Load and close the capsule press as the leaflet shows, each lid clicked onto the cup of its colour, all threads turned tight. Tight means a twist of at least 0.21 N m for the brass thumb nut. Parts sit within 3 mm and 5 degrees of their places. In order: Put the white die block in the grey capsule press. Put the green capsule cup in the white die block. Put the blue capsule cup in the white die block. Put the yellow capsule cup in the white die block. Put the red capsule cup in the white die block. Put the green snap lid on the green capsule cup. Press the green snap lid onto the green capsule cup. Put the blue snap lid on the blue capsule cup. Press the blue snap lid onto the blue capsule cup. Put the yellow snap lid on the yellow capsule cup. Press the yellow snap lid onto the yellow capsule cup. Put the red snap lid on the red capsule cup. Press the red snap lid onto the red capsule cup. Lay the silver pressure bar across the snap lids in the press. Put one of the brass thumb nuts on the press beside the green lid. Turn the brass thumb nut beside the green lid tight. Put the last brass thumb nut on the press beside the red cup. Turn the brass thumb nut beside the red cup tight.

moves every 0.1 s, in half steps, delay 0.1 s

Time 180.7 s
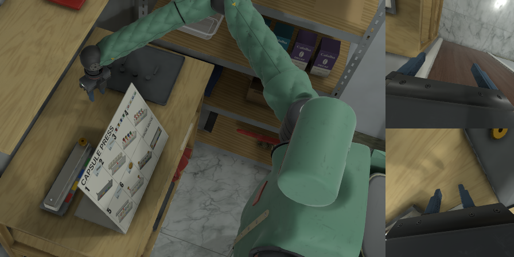C557 R447890534500600500562500579041e561777554 L380859367500600500473500404110e455812264

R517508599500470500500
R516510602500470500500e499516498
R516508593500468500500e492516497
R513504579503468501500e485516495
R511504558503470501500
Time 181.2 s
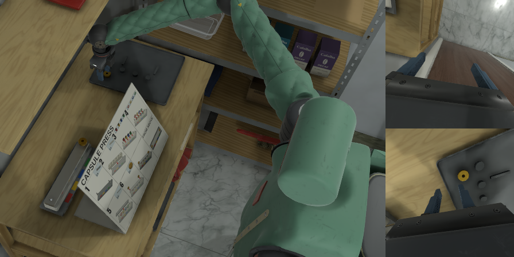C557 R451893562500600500533500594041e565780555 L380859367500600500473500404110e455812264

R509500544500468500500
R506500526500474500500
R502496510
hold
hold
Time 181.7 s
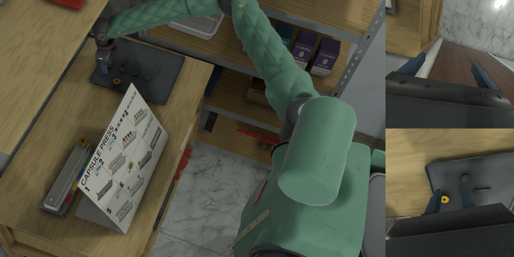C557 R452894567500600499519500598041e566781556 L380859367500600500473500404110e455812264

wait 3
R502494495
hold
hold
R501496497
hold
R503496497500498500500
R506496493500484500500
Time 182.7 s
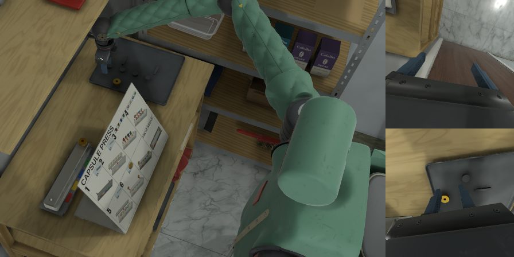C557 R452894567500600499519500598041e566781556 L380859367500600500473500404110e455812264

R509496490500470500500
R516496487500464500500
R519496484502462499500
R522496480503462501500
R523494478500464500500
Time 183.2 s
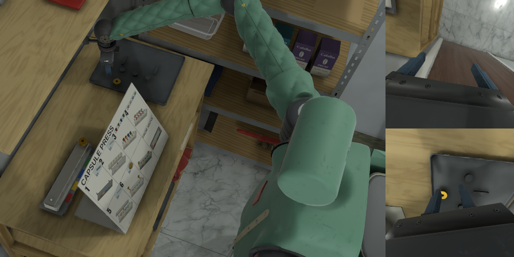C557 R455894564500600500489500599041e570781557 L380859367500600500473500404110e455812264

R524496479500464500500e497500499
R522496480500462500500e493502499
R520494479500462500500e493506499
R517496482500464500500e495504498
R513496488500464500500
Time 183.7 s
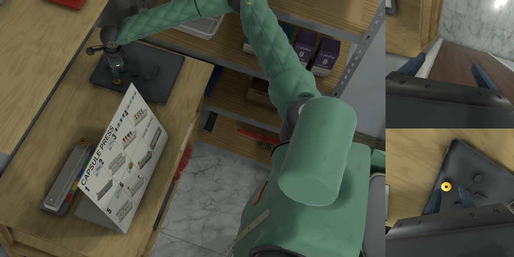C557 R461894558500600500452500588041e575779558 L380859367500600500473500404110e455812264

R510496492500468500500
R507496495500480500500
hold
hold
R501506497
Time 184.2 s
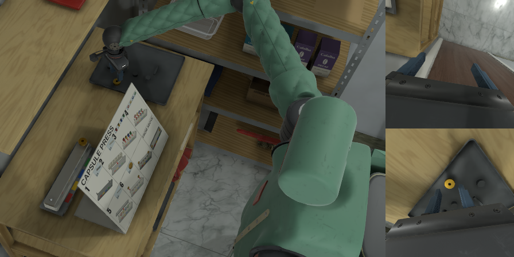C557 R462894557500600500438500579041e576779558 L380859367500600500473500404110e455812264

R501518497
R501532497
R503542497
R503538497
R501524497500500500500
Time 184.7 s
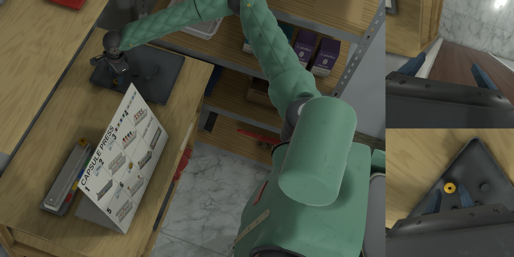C557 R462902557500600500439500579041e573783557 L380859367500600500473500404110e455812264

R501514497
R501506497
hold
hold
R504496498500500500460
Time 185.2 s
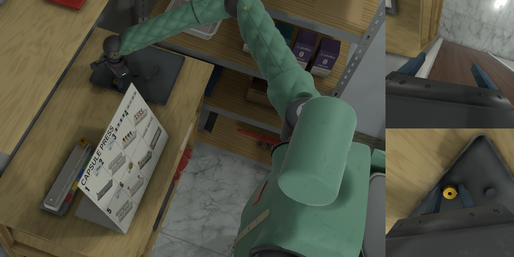C557 R462906557500600500439500579041e572785557 L380859367500600500473500404110e455812264

hold
R501496497
hold
hold
hold
R502484499
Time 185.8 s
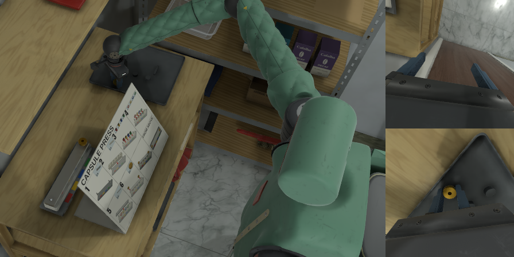C557 R462906557500600500439500579029e572785557 L380859367500600500473500404110e455812264

R501470497500498500500e488490496
R499456487500486500500
R495448476500472500500
R488444455500466500500
R480442430500464500500
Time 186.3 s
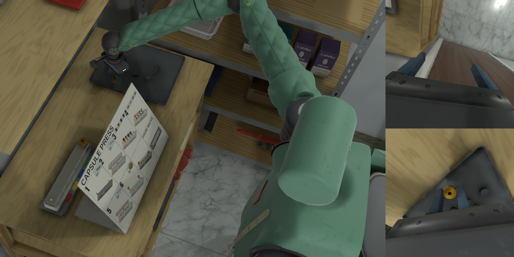C557 R461895552500600500426500567029e574780558 L380859367500600500473500404110e455812264

R474450416500464500500
R472460410500466500500e449490486
R473470407500466500500e444490484
R472472405500466500500
R473478403500466500500
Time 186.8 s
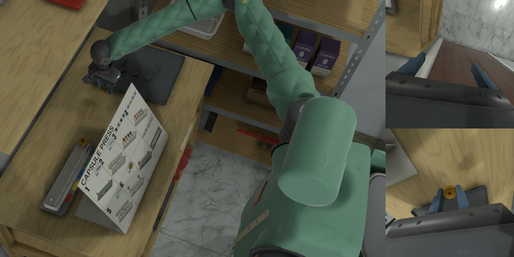C557 R452885525500600500407500536029e566776556 L380859367500600500473500404110e454812264

R472482405500466500500
R471484404500466500500e426502472
R471486402500464500500e425498470
R471488404500466500500
R471492402499466498500
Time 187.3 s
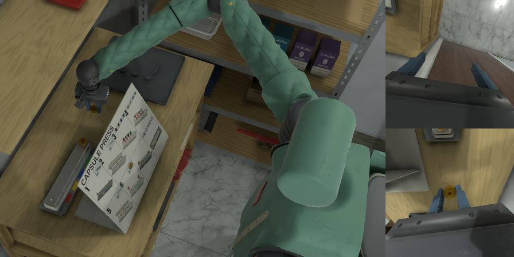C557 R445883502500600500400500507029e551775550 L380859367500600500473500404110e454813264

R471492402500466500500
R473496403498466501500e425506459
R473496401498464501500
R471498404500466500500
R471502402500466500500
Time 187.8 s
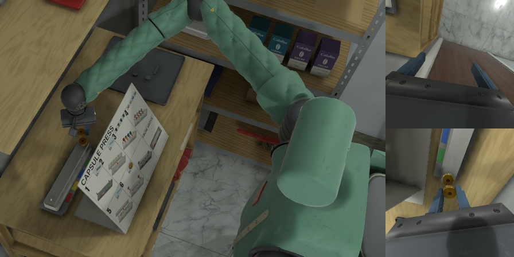C557 R437883475500600500404500473029e533776540 L380859367500600500473500404110e455812264

R472500405500466500500
R473500403501464502500e425512442
R471502404501466502500e425512438
R471502404498466501500e426514435
R471504404498466501500
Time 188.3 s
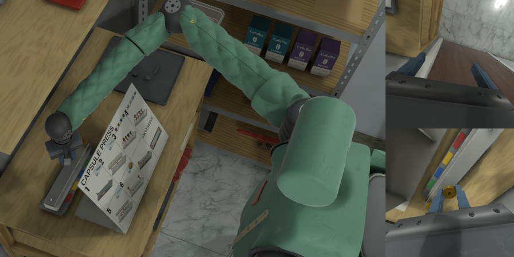C557 R429884448500600500418500443029e516777526 L380859367500600500473500404110e455811264

R472504405500466500500
R472502410500466500500
R476504419500466500500
R481504432501464502500
R489502453499466503500
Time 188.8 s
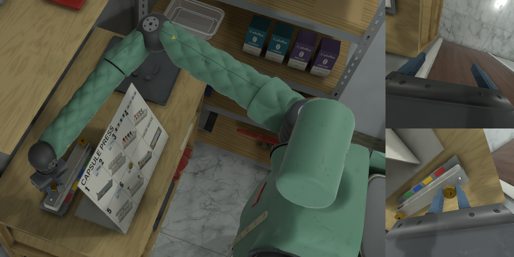C557 R421886423500600500444500417029e501780510 L379859366500600500473500404110e454812264

R493500468498468501500
R497498486500480500500
hold
R503496501
hold
hold
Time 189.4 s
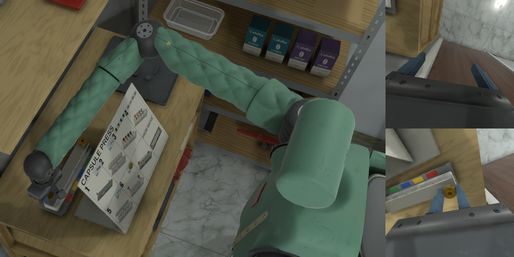C557 R420886420500600500454500411029e499781507 L380859366500600500473500404110e454812264

hold
R503498503
R504498505
hold
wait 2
R503500501
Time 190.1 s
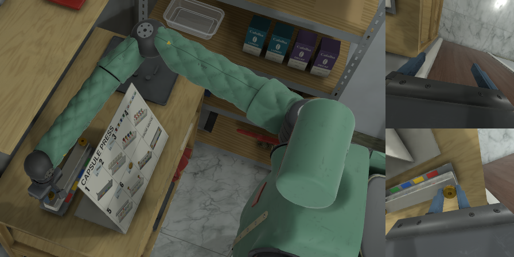C557 R420887421500600500454500411029e499781507 L380859367500600500473500404110e454812264

R502504504e489510485
R502508504
R503510501
R504510500
R503504501
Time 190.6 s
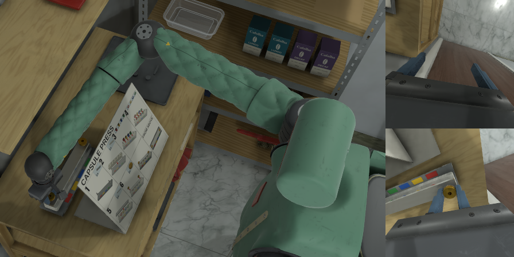C557 R420890421500600500454500411029e499782506 L380859367500600500473500404110e455812264

hold
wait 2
R503498501
R503502501500508500500
R503500501500544500500
R502498504500582500500
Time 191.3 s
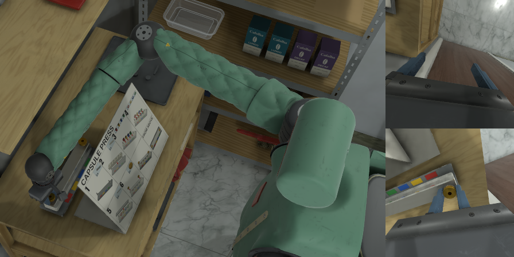C557 R420890421500600500448500414029e499783506 L380859366500600500473500404110e455812264

R502498504500598500500
R502498504500600500500e494514490
R503498503500602500500
R503498503500602500500
R503498503500600500500
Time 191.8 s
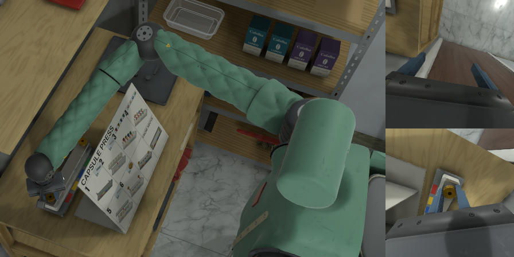C557 R420890421500600500400500500029e499785507 L379859366500600500473500404110e454812264

R503498503500602500500
R503498503500600500500e494512490
R503498503500602500500
R503498503500602500500
R503498503502602499500
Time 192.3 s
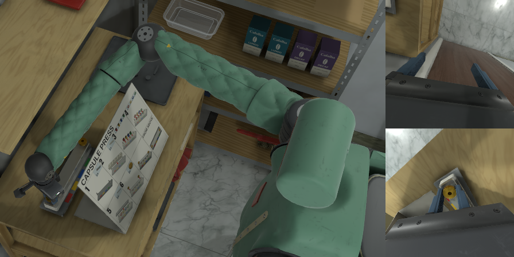C557 R420890421500600500436500576029e500786508 L380859366500600500473500404110e454812264

R503498503502602499500
R503498503500602500500
R503498503500600500500e493516488
R503498503500600500500
R503498503500600500500
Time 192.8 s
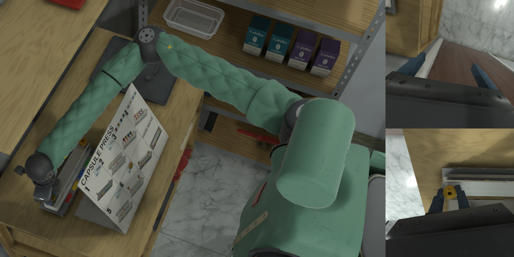C557 R420890421500600500527500596029e501789508 L380859367500600500473500404110e454811264

R503498503500600500500
R503498503500602500500e493518488
R503498503500602500500
R503498503500602500500
R503498503500600500500
